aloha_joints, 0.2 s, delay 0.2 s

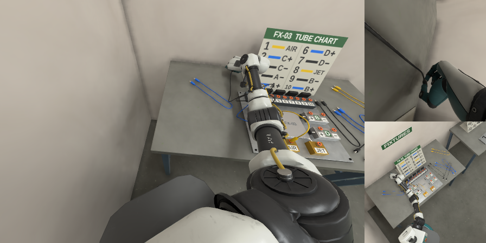R joints 48 49 57 55 -49 -82, 620 -686 30, 43 -61 -67, 82 58 0, 2, tips 19 34 106, 18 58 108, 6 44 64, -9 41 57, -21 41 52. Torso joints 208. Base. Head -27 48. Camera 142 -41 486, 46 -30 -84, -45 -89 7
[0.844, 0.864, 0.999, 0.967, -0.854, -1.428, 0.02, 0.019, 0.034, 0.106, 0.018, 0.058, 0.108, 0.006, 0.044, 0.064, -0.009, 0.041, 0.057, -0.021, 0.041, 0.052, 0.208, 0.000, 0.000, 0.000, -0.469, 0.838]

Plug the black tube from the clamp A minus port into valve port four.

[0.870, 0.905, 1.097, 0.937, -0.951, -1.338, 0.00, 0.018, 0.039, 0.104, 0.019, 0.052, 0.104, 0.006, 0.045, 0.063, -0.010, 0.042, 0.056, -0.021, 0.041, 0.051, 0.208, 0.000, 0.000, 0.000, -0.469, 0.838]
